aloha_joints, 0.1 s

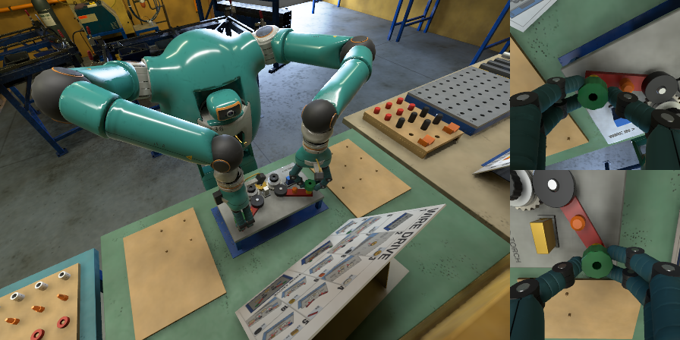R joints 116 48 -109 92 115 -66 53, 483 -118 112, -1 -1 -100, 100 6 -1, 22, tips 0 -19 145, 12 21 146, -12 18 146. L joints 94 47 -77 91 -85 87 -56, 484 108 111, 0 1 -100, -49 -87 -1, 21, tips 0 19 144, 12 -19 146, -12 -19 146. Torso joints 485. Base. Camera 809 -193 650, -62 26 -74, 46 89 -7
[1.649, 0.827, -1.341, 1.595, -1.479, 1.518, -0.975, 0.17, 0.000, 0.019, 0.144, 0.012, -0.019, 0.146, -0.012, -0.019, 0.146, 2.022, 0.834, -1.904, 1.604, 2.014, -1.160, 0.933, 0.17, 0.000, -0.019, 0.145, 0.012, 0.021, 0.146, -0.012, 0.018, 0.146, 0.485, 0.000, 0.000, 0.000]

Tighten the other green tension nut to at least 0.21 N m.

[1.627, 0.825, -1.322, 1.591, -1.485, 1.524, -1.495, 0.05, 0.000, -0.005, 0.132, 0.012, 0.002, 0.138, -0.012, 0.002, 0.138, 2.059, 0.808, -1.979, 1.587, 2.078, -1.114, 1.402, 0.05, 0.000, 0.007, 0.132, 0.012, -0.002, 0.137, -0.012, -0.001, 0.138, 0.486, 0.000, 0.000, 0.000]
